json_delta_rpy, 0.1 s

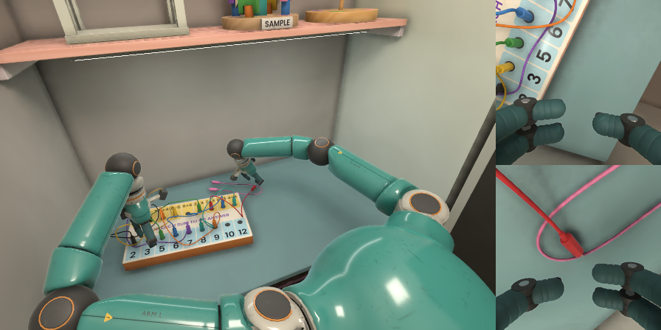R 695 -132 53, 19 -43 -88, 98 18 12, 23, tips 0 -21 129, 12 19 131, -12 19 131. L 503 350 169, 0 0 -100, -100 -10 0, 22, tips 0 20 129, 12 -18 130, -12 -19 130. Base. Camera -77 373 716, 72 -44 -54, -55 -84 -4

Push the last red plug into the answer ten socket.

{"right": {"position": {"x": 0.2, "y": 1.2, "z": -7.2}, "rotation": {"roll": -1.2, "pitch": -0.9, "yaw": 1.0}}}
